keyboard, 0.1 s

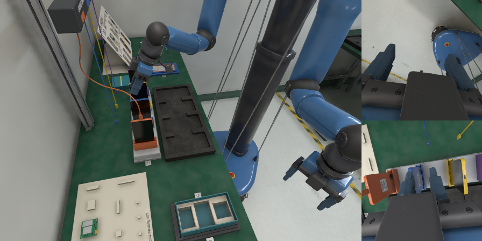R -166 475 604, -45 88 -14, -21 5 98, 29. L 367 531 233, 0 100 0, -60 0 80, 94. Base. Camera 713, 2 73 68, 100 -3 0

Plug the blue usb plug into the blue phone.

R> a18 f10 w2
